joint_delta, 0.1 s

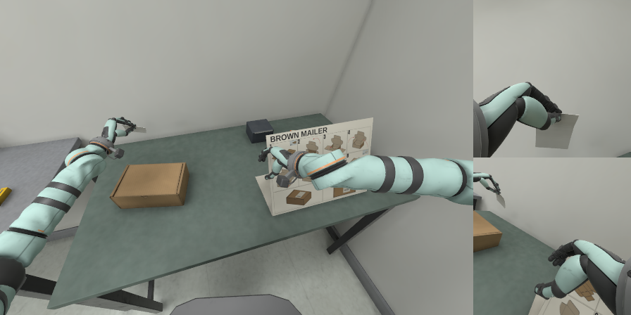R joints 67 69 -67 132 47 -63 109, 471 -107 212, 21 37 -91, 95 16 28, 47, tips 12 9 104, 18 69 106, 4 69 106. L joints 32 48 -14 78 39 -3 41, 680 360 232, 79 -41 -47, -59 -28 -76, 0, tips 11 -35 103, 17 -39 105, 3 -45 105. Torso joints 267. Base. Head -2 39. Camera 130 -7 598, 71 -3 -71, -4 -100 0

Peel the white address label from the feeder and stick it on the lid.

R508486498502506478509501t500500500i500500500 L498514490493506517504501t514477488i498517491m500507496 B499521539
